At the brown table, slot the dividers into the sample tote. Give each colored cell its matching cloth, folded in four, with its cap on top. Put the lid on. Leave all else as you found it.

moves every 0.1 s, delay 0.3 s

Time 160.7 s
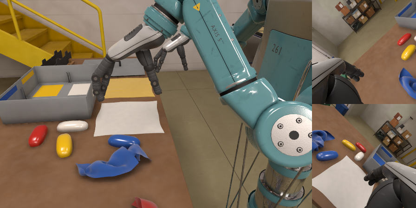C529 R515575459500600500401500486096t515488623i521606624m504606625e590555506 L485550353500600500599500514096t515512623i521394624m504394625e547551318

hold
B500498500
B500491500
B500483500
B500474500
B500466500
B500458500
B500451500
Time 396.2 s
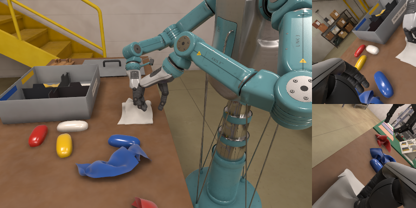C529 R479614461500600501507501400000t514537626i517551626m504552627e522558536 L496586401500600500599500488034t515478624i521428626m504429625e569551344

R500484500
R500482500
R500481500
R500480500
R500480500
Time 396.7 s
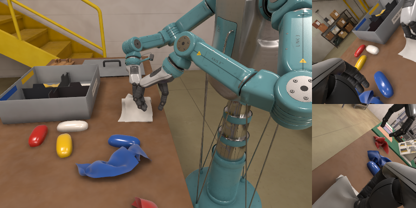C529 R479607461500600501507501400000t514537626i517551626m504552627e521557538 L496586401500600500599500488034t515478624i521428626m504429625e569551344

R500480500
R500480500
R500481500
R500483500
R500486500
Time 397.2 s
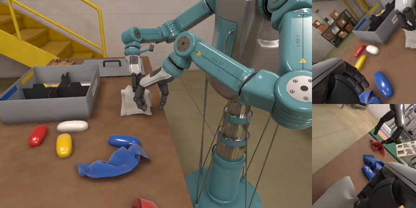C529 R479597461500600501507501400000t514537626i517551626m504552627e519554539 L496586401500600500599500488034t515478624i521428626m504429625e569551344

R500489499
R500493500
R500496500
hold
hold
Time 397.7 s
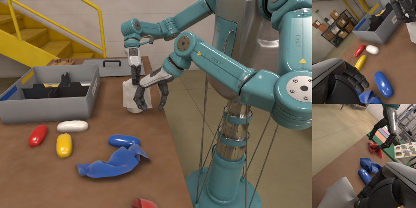C529 R479589461500600501507501400000t514537626i517551626m504552627e517551540 L496586401500600500599500488034t515478624i521428626m504429625e569551344

hold
hold
hold
hold
hold
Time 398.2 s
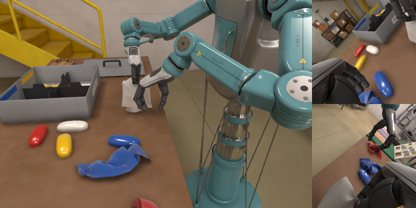C529 R479589461500600501508501400000t514537626i517551626m504552627e516550540 L496586401500600500599500488034t515478624i521428626m504429625e569551344

hold
hold
hold
hold
hold
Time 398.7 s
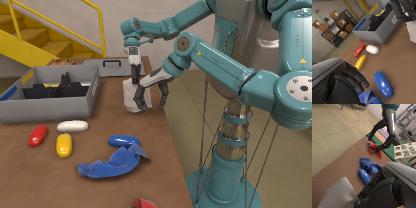C529 R479589461500600501508501400000t514537626i517551626m504552627e516550540 L496586401500600500599500488034t515478624i521428626m504429625e569551344

hold
hold
hold
hold
hold
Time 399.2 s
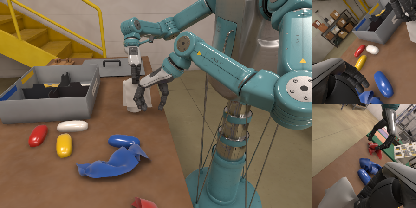C529 R479589461500600501508501400000t514537626i517551626m504552627e516550540 L496586401500600500599500488034t515478624i521428626m504429625e569551344

hold
R500499500
R499497502500501500500
R498494504500503500500
R497491507500505500500
R496487510500506500500
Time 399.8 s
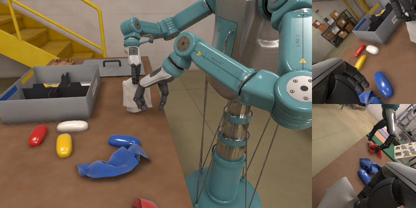C529 R479589461500600501508501400000t514537626i517551626m504552627e516550540 L496586401500600500599500488034t515478624i521428626m504429625e569551344

R494484512499508500500
R493481514499510500500
R492478517500512500500
R491475520500513500500
R491477521500514500500
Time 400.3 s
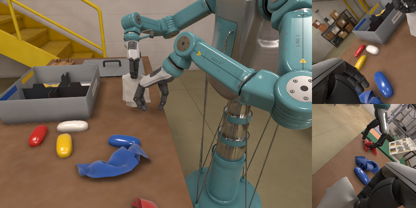C529 R478583465500600501498501400000t514537626i517551626m504552627e517549544 L496586401500600500599500488034t515478624i521428626m504429625e569551344

R491481521499514500500e502490519
R490486523500514500500
R489491524500514500500
R489494525500514500500
R489495525500514500500
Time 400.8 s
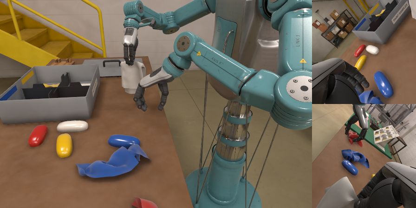C529 R473572475500600500475500403000t514537626i517551626m504552627e518544553 L496586401500600500599500488034t515478624i521428626m504429625e569551344

R488494525500514500500
R488494524500514500500
R489495524500514500500
R489495525500514500500
R489495525500513500500
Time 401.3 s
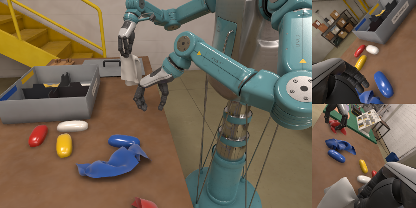C529 R467568488500600500451500413000t514537626i517551626m504552627e521542562 L496586401500600500599500488034t515478624i521428626m504429625e569551344

R489495525501514500500
R489494524501514500500
R489494524500514500500
R489495525500514500500
R489495525500514500500
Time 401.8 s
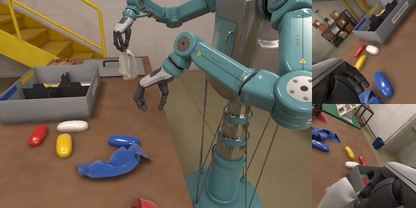C529 R462565501500600500431500428000t513537626i517551626m504552627e524540568 L496586401500600500599500488034t515478624i521428626m504429625e569551344

R489495524500514500500
R489496524500514500500
R490497524501514500500
R490499525501514500500
R491500524500514501500
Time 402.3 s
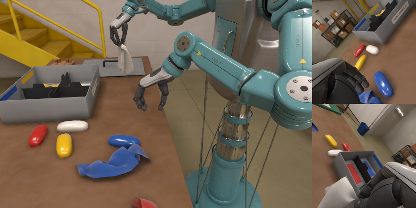C529 R456562514500600500415500448000t513537626i517551626m504552627e527538573 L496586401500600500599500488034t515478624i521428626m504429625e569551344

R491500523500514501500
R491500523500514500500
R490500523500514500500
R490500523500514500500
R491500523501514500500
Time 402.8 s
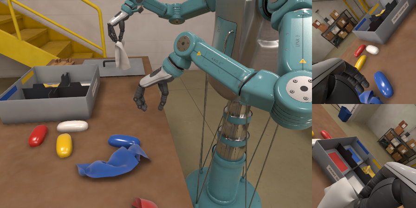C529 R451561526500600500404500471000t513537626i517551626m504551627e529536576 L496586401500600500599500488034t515478624i521428626m504429625e569551344

R492499521501513500500
R493500519500511500500
R494500516500509500500
R496500513500507500500
R497500509500506500500
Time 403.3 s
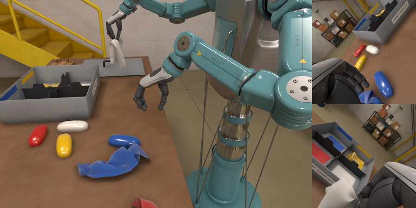C529 R446561538500600500400500496000t513537626i517551626m504551626e530535576 L496586401500600500599500488034t515478624i521428626m504429625e569551344

R497500506501504500500
R498500503
hold
hold
hold
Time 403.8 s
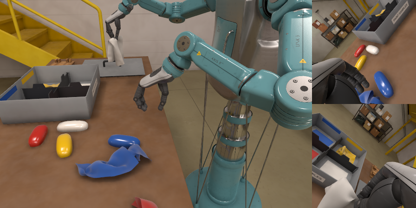C529 R444561545500600500400500508000t513537626i517551626m504551626e529535576 L496586401500600500599500488034t515478624i521428626m504429625e569551344

hold
hold
hold
hold
hold
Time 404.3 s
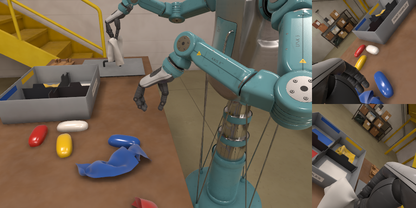C529 R444561545500600501400500508000t513537626i517551626m504551626e529535576 L496586401500600500599500488034t515478624i521428626m504429625e569551344

R500500500499500500500
hold
B502497504
B507487515
B515475530
B523464544
B529456554
B531452559
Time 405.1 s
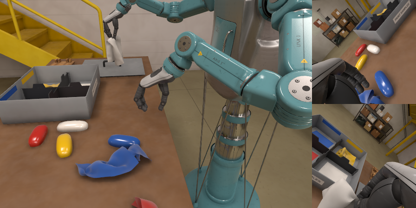C529 R440561543500600500400500505000t513537626i517551626m504551626e526535577 L497586401500600501600500491034t515478624i521428626m504429625e569551346

B531452559
B528457554
B523465544
B515475531
B507488515
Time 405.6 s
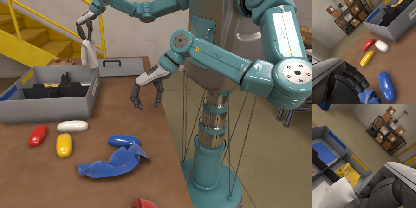C529 R408561532500600500401500484000t513537626i517551626m504551626e487535583 L492586405500600500599500512034t515478624i521428626m504429625e576551364

hold
hold
hold
hold
hold
